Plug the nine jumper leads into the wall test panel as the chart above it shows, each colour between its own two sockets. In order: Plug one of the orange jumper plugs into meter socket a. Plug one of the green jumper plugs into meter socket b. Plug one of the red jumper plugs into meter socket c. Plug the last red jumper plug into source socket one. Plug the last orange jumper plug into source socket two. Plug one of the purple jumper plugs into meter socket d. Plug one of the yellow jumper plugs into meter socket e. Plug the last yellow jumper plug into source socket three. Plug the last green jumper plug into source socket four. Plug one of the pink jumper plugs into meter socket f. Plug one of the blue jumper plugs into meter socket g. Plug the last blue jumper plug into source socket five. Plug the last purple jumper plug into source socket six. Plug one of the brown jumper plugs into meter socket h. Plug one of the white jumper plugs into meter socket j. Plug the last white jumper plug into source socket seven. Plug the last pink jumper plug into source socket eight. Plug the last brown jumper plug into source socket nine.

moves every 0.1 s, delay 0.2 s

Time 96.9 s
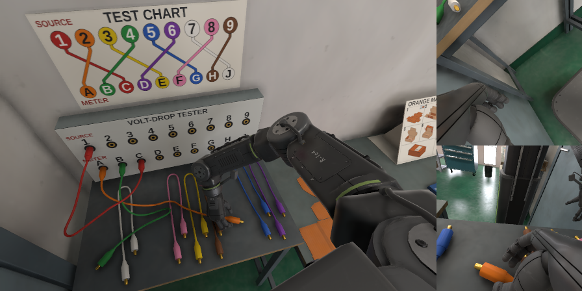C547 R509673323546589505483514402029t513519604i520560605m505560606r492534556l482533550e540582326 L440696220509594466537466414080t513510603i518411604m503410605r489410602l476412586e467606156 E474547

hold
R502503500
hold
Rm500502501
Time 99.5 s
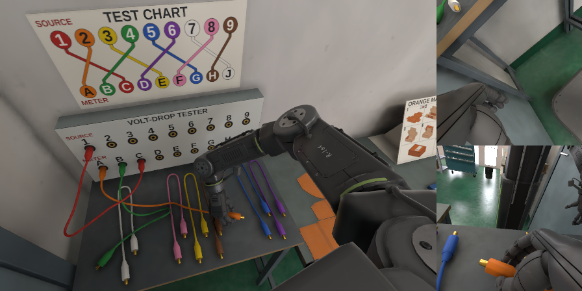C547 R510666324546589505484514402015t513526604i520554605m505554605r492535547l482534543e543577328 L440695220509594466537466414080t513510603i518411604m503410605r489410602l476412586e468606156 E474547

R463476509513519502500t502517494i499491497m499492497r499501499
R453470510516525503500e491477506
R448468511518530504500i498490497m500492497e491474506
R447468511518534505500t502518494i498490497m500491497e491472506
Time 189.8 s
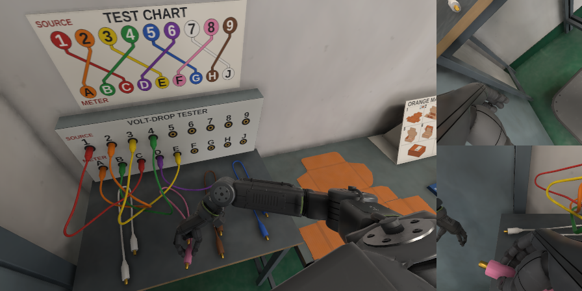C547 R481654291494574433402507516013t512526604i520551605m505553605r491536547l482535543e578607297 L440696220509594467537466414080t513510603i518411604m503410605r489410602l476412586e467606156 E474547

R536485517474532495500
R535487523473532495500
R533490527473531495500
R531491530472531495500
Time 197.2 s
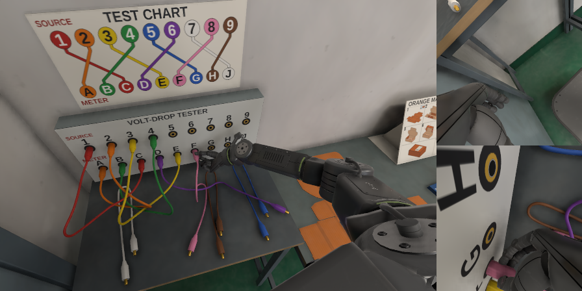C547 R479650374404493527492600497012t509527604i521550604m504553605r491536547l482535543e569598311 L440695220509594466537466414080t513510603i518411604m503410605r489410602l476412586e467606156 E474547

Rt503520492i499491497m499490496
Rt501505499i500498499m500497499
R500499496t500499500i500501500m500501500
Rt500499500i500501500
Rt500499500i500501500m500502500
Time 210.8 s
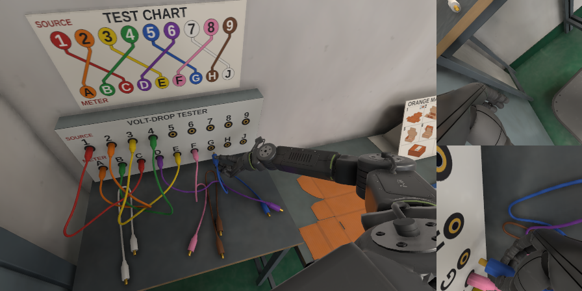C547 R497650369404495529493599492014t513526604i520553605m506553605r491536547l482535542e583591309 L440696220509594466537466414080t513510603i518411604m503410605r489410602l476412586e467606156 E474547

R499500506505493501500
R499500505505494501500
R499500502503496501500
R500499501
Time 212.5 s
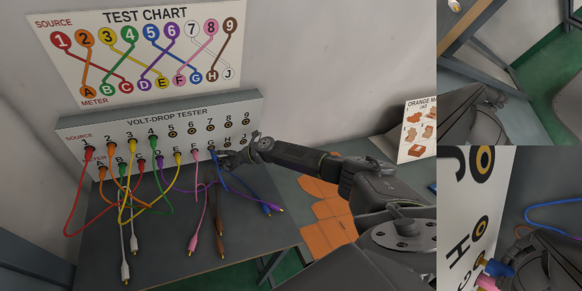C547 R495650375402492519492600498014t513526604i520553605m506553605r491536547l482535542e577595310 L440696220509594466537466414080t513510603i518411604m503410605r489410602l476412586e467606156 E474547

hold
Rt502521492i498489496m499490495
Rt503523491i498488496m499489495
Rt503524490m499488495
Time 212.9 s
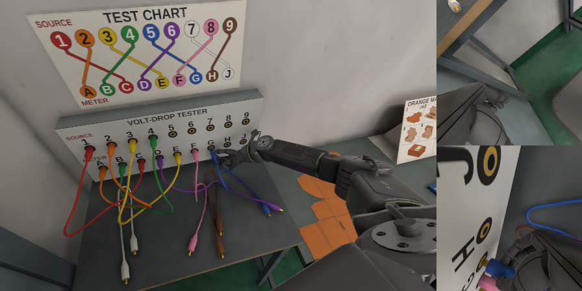C547 R495650376402492519492600498014t512526604i519553605m505553604r491536547l482535542e576595311 L440696220509594467537466414080t513510603i518411604m503410605r489410602l476412586e467606157 E474547

Rt504529487i498485495m499486494
R499499501500503500500t505535481i498482492m499483491
R499499501500506500500t506536481i498481492m499482491
R498499501500508500500t506536480i498480492m498481491
R498498502500508500500
R498498505500506500500
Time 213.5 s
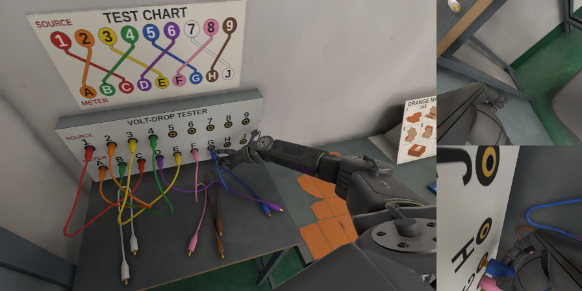C547 R495650376403492522492600498013t512527604i519553605m508553604r491536547l482535542e577595310 L440696220509594467537466414080t513510603i518411604m503410605r489410602l476412586e467606157 E474547

R497499508
R497499511
R496500513
R496499514500501500500
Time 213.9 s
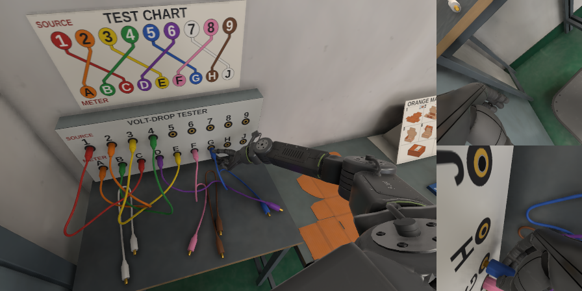C547 R494650377404492527492600498013t512527604i516552605m505552604r491536547l482535542e576595311 L440696220509594467537466414080t513510603i518411604m503410605r489410602l476412586e467606157 E474547

R496498515
R495498516t508537479m499482491
R495499515
R496498513
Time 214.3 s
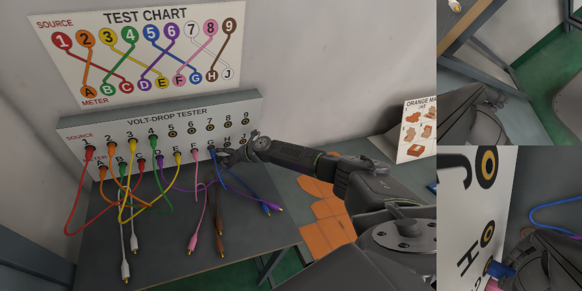C547 R494650380404492527492600498013t510527604i516553605m505552605r491536547l482535542e574596313 L440696221509594467537466414080t513510603i518411604m503410605r489410602l476412586e467606158 E474547

R496498511
R497498506
R498498501
R500498497
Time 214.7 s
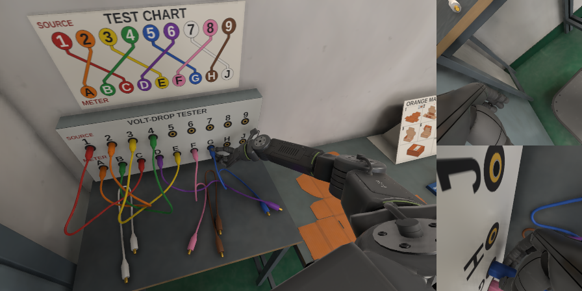C547 R494650381404493527492600498013t508527604i515553605m506553605r491536547l482535542e573596314 L440696221509594467537466414080t513510603i518411604m503410605r489410602l476412586e467606158 E474547

R500499494
R500499494
Rt507536480i501481492m498482491
Rt506533483i501483493m498484492
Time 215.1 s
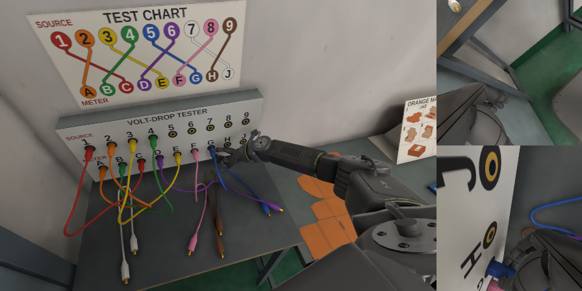C547 R494650378404493528492600498013t511527604i516553605m507553605r491536547l482535542e576595310 L440696220509594466537466414080t513510603i518411604m503410605r489410602l476412586e467606156 E474547

Rt503526488i500487495m497488494
Rt502528487i498486495m495487494
Rt503530485i498485494m496485493
Rt502525490i499487496m498488495
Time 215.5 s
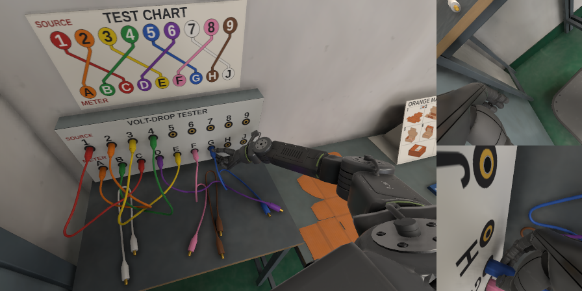C547 R494650377404492528492600498014t512527604i519553605m508553605r491536547l482535542e577595310 L440696220509594466537466414080t513510603i518411604m503410605r489410602l476412586e467606156 E474547

Rt501509498i500496499m500496499
Rt500499500i500501500m501500500
Rt500499500i500501500m501501500
R500499498t500498499i500502499m501502499
Rt500498499m500502499
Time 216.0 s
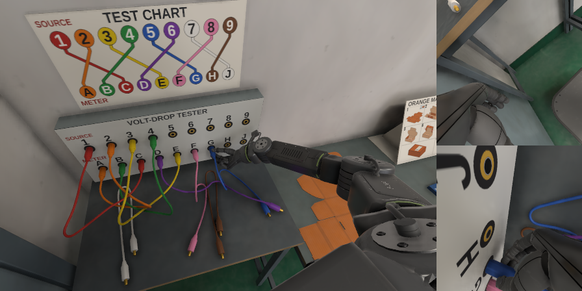C547 R494650377404492528492600498017t512525604i519555606m507555606r491536547l482535542e577595310 L440696220509594466537466414080t513510603i518411604m503410605r489410602l476412586e467606156 E474547

Rt500494500i500505500m500505500r500499501l500500501
Rt500494500i500506500m499505500r500497503l500499503
Ri500503500m498503500r500500504l501497504
Rt500498500r500499503l500499504
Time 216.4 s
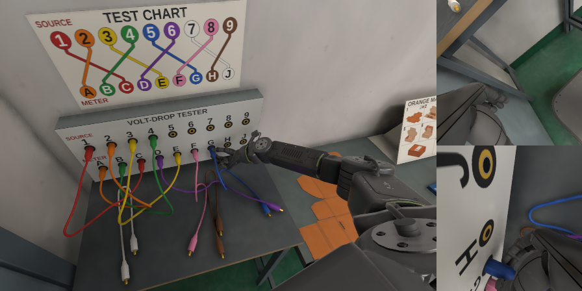C547 R494650377404492528492600498024t512521604i519558605m508558605r491535547l481535543e577595310 L440696220509594466537466414080t513510603i518411604m503410605r489410602l476412586e467606156 E474547

R501499499r500500505l500500502
R508499499i501500500l500500501
R517500500r500500504l501500501
R532499501r500500502e515494495
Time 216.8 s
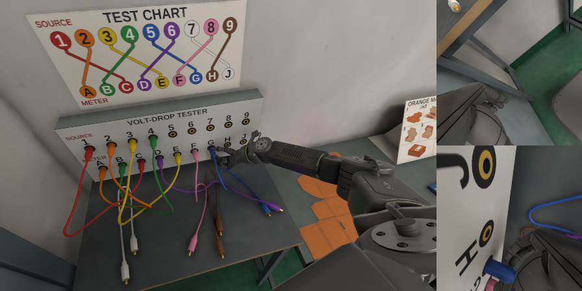C547 R495650377404492528492600498030t512518604i519560605m506560605r492534552l481534547e577595310 L440696220509594466537466414080t513510603i518411604m503410605r489410602l476412586e467606156 E474547

R545498503501499499500l500500501
R554496506506493495500l500500501
R558494509511486490500l500500501
R558492511517478485500l500500501
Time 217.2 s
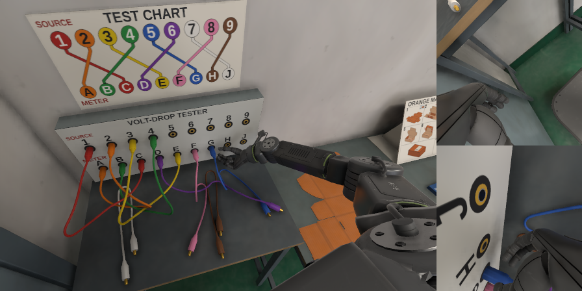C547 R504650378404493528492600499030t512518604i520560605m506560605r492534555l482533548e582593308 L440696220509594466537466414080t513510603i518411604m503410605r489410602l476412586e467606156 E474547

R555491513520472482500l500500501
R555491513521468480500
R554490513521466480500
R550489510521464481500l501500501
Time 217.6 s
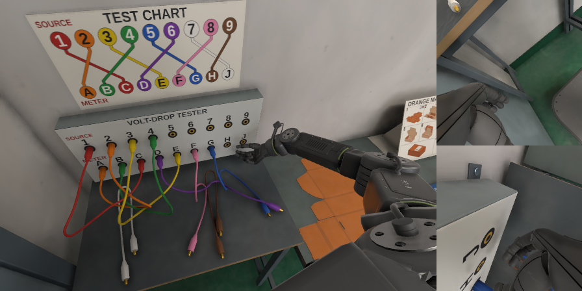C547 R522648381400505506506599516030t512518604i520560605m506560605r492534555l482533549e583589310 L440696220509594467537466414080t513510603i518411604m503410605r489410602l476412586e467606156 E474547

R543488506520463483500
R533487500519461484500
R522487495518460485500
R510486488517459487500
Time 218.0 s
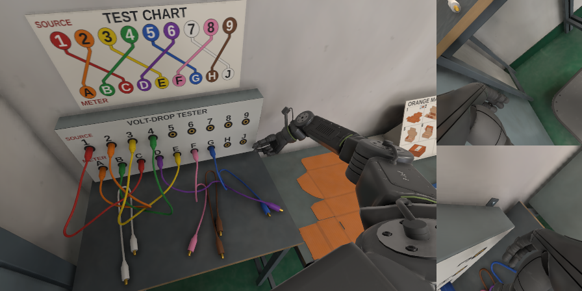C547 R538646383408526472514590541030t512518604i520560605m506560605r492534555l482533550e578585316 L440696220509594466537466414080t513510603i518411604m503410605r489410602l476412586e467606156 E474547

R499486481516458488500
R486486474515457490500e512484500
R475486467514457492500
R462486459512456495500
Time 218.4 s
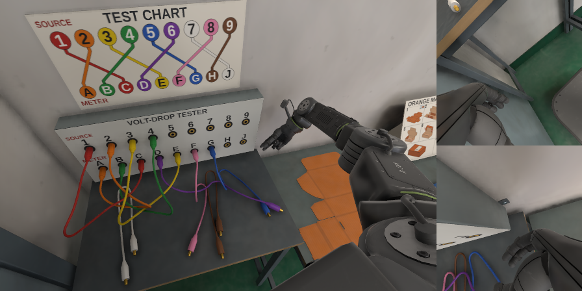C547 R542643379431546444503580560030t512518604i520560605m506560605r492534555l482533550e578581318 L440696220509594466537466414080t513510603i518411604m503410605r489410602l476412586e467606156 E474547

R452485452511456497500e509489500
R449486449510455499500e504488502
R450487447509455501500e499486506
R457490448507455504500e496486507
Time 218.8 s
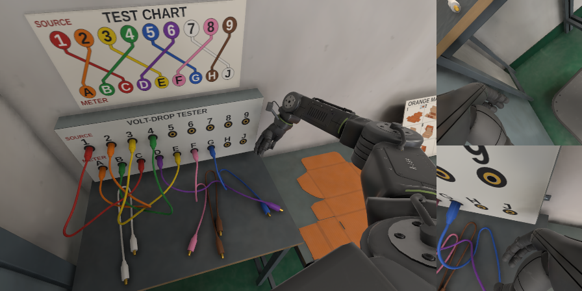C547 R532639367465558426478571567030t512518604i520560605m506560605r492534555l482533550e582576317 L440695220509594466537466414080t513510603i518411604m503410605r489410602l476412586e467606156 E474547

R465492450506456507500e495488507
R476494453505456509500e496489506
R487496457505456511500e499491503
R498498460504457513500e503495500
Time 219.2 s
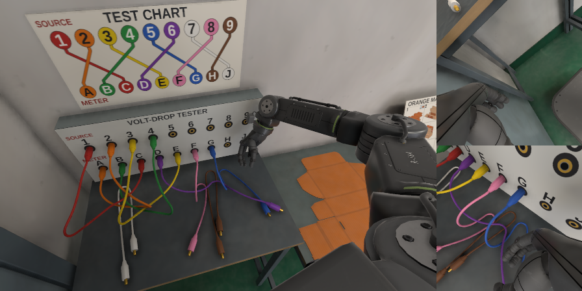C547 R520637351500564423446564554030t512518604i520560605m506560605r492534555l482533550e581572319 L440695220509594466537466414080t513510603i518411604m503410605r489410602l476412586e467606156 E474547

R507500463504457515500e508498496
R515504467503458517500e512501492
R521506472503459519500e514503490
R523511478503460521500e512500492
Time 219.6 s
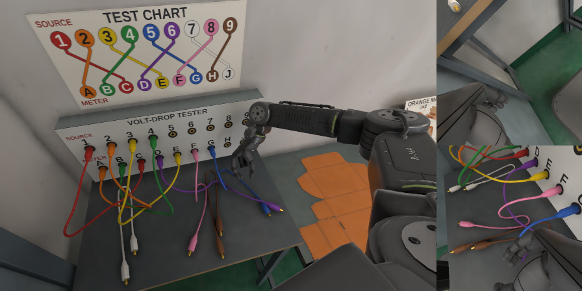C547 R521637340525570433419553526030t512518604i520560605m506560605r492534555l482533550e583571318 L440696220509594466537466414080t513510603i518411604m503410605r489410602l476412586e467606156 E474547

R523515485504460522500e507502495
R521521492504461524500e502505497
R519527499504463524500e496506501
R517536509503471519500e486511506
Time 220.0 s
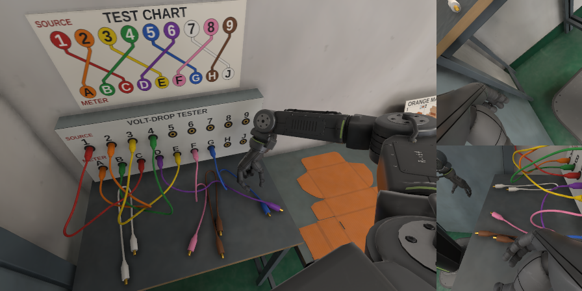C547 R528640334534579449406533489030t512518604i520560605m506560605r492534555l482533550e586572316 L440695220509594467537466414080t513510603i518411604m503410605r489410602l476412586e467606156 E474547

R514543518502481513500e477517509
R511543523502490507500e471519511
R507538522501495503500e470517510
R504526516e477511507
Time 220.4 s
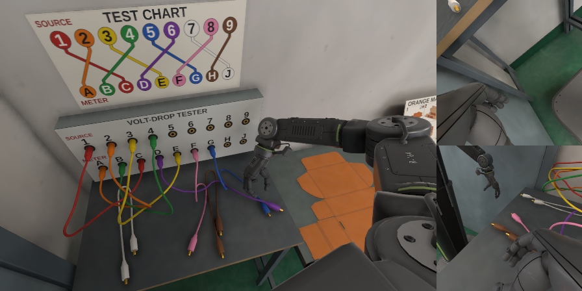C547 R533652337531586460409515462030t512518604i520560605m506560605r492534555l482533550e581576318 L440695220509594467537466414080t513510603i518411604m503410605r489410602l476412586e467606156 E474547

hold
R500505503
hold
R500500499501500500500
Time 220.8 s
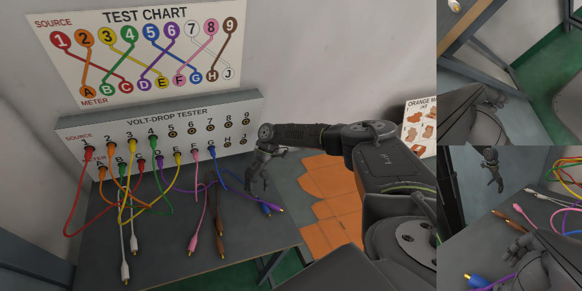C547 R534660342530587461410514460030t512518604i520560605m506560605r492534555l482533550e575579320 L440696220509594466537466414080t513510603i518411604m503410605r489410602l476412586e467606156 E474547

hold
R500499498
R503499492
R507500484500502500500
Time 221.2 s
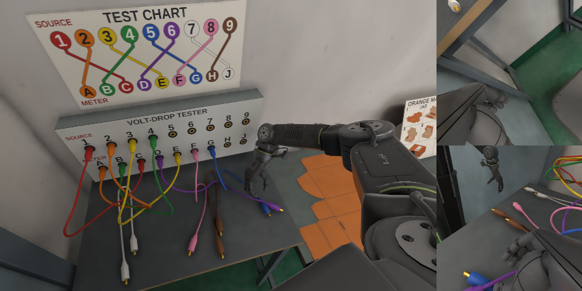C547 R534660343530587462410514460030t512518604i520560605m506560605r492534555l482533550e575579320 L440696220509594466537466414080t513510603i518411604m503410605r489410602l476412586e467606156 E474547

R513506475500503500500
R516512468500504500500
R517519469500504500500
R515524473
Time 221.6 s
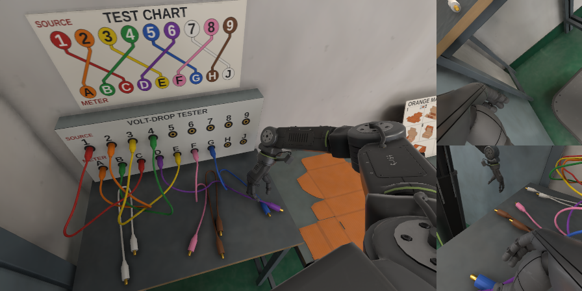C547 R538662337530587462409514462030t512518604i520560605m506560605r492534555l482533550e581578317 L440696220509594466537466414080t513510603i518411604m503410605r489410602l476412586e467606156 E474547

R512527479500502500500
R510528483
R508524487
R506519491
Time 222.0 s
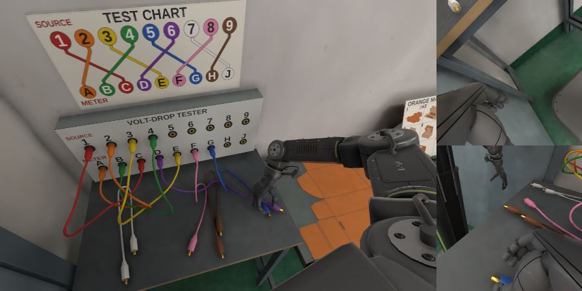C547 R542670330529587461408514464030t512518604i520560605m506560605r492534555l482533550e584581314 L440696220509594467537466414080t513510603i518411604m503410605r489410602l476412586e467606156 E474547

R501512499e493505502
R497506508
R494502514
R493501517
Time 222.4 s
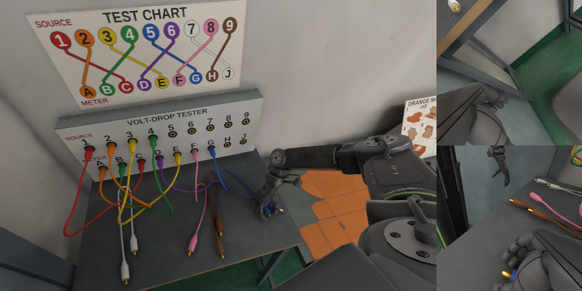C547 R543675329528587460408514464029t512518604i520560605m506560604r492534555l482533550e582583314 L440696220509594467537466414080t513510603i518411604m503410605r489410602l476412586e467606157 E474547

R493501517l500499500
R493501516m499502502
R494501514
R495501511m498503502
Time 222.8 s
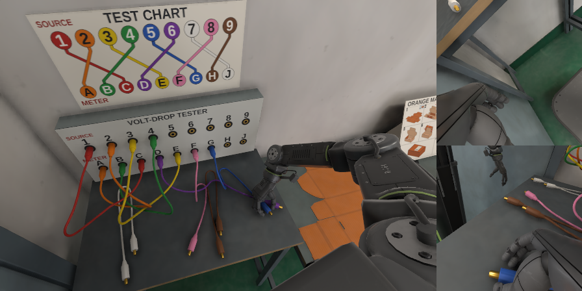C547 R541675334528587461408514464029t512518604i520560605m506558604r492534555l482533550e578585316 L440696220509594467537466414080t513510603i518411604m503410605r489410602l476412586e467606157 E474547

R497502508m498504502
Rm498505502
Rm499506502
hold
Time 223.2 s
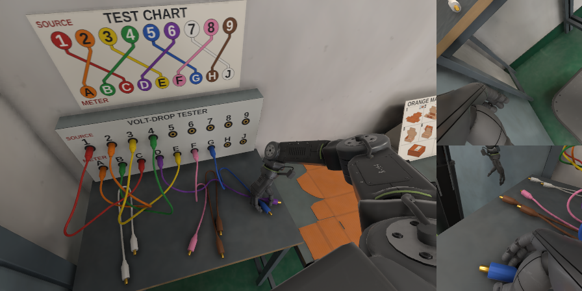C547 R540675337528587461408514464028t512518604i520560605m505558604r492534555l482532550e575586317 L440696220509594467537466414080t513510603i518411604m503410605r489410602l476412586e467606157 E474547

R499502501t500500501m499507503
hold
Rt500502500i500498500m499502502
Rt500507500i500492500m500497501
